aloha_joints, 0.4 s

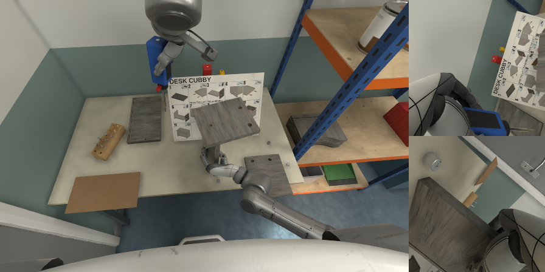R joints -3 32 -50 110 41 6 -117, 502 -62 928, 97 23 1, -22 97 -8, 11, tips 16 34 134, 25 61 135, 7 61 135, -11 60 131. L joints 112 43 -88 111 -107 89 -119, 547 59 1290, 11 50 -86, -94 33 8, 35, tips 14 -21 134, 23 -72 135, 8 -74 135, -12 -73 131. Torso joints 899. Base. Head -5 56. Camera 126 -7 1585, 56 -5 -83, -9 -100 0
[1.962, 0.753, -1.532, 1.931, -1.873, 1.546, -2.085, 0.34, 0.014, -0.021, 0.134, 0.023, -0.072, 0.135, 0.008, -0.074, 0.135, -0.012, -0.073, 0.131, -0.046, 0.559, -0.876, 1.911, 0.712, 0.096, -2.045, 0.11, 0.016, 0.034, 0.134, 0.025, 0.061, 0.135, 0.007, 0.061, 0.135, -0.011, 0.060, 0.131, 0.899, 0.000, 0.000, 0.000, -0.089, 0.976]

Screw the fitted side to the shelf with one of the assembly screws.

[2.039, 0.611, -1.464, 1.865, -1.823, 1.581, -2.065, 0.19, 0.015, -0.081, 0.103, 0.021, -0.041, 0.122, 0.006, -0.053, 0.126, -0.011, -0.062, 0.127, -0.048, 0.558, -0.875, 1.911, 0.709, 0.094, -2.047, 0.01, 0.019, 0.090, 0.099, 0.018, 0.025, 0.113, 0.006, 0.047, 0.128, -0.011, 0.052, 0.127, 0.899, 0.000, 0.000, 0.000, -0.088, 0.976]
